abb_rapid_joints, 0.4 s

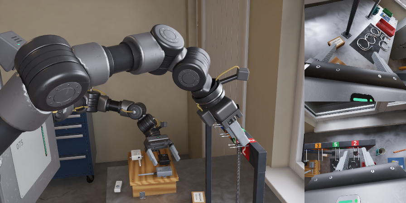R joints 136 8 -124 71 -52 27 -37, 693 -95 1344, 52 19 -84, 33 -94 0, 40. L joints 18 78 -30 94 -40 31 -123, 492 446 990, 44 -72 -54, -79 -60 15, 110. Torso joints 809. Camera 562 -807 1667, -9 95 -31, 100 8 -5
T_ROB_R: MoveAbsJ [135.6,8.4,-124.4,71.5,-52.2,27.3,-37.4], vmax, fine, tool0;
T_ROB_R: g_MoveTo 39.7;
T_ROB_L: MoveAbsJ [17.9,77.7,-30.5,94.3,-39.7,31.2,-122.9], vmax, fine, tool0;
T_ROB_L: g_MoveTo 110.0;
Set_torso [809.4];

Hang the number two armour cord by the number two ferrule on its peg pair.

T_ROB_R: MoveAbsJ [137.0,9.1,-124.0,72.6,-53.0,27.8,-37.2], vmax, fine, tool0;
T_ROB_L: MoveAbsJ [17.7,77.8,-30.4,94.4,-39.5,31.2,-122.8], vmax, fine, tool0;
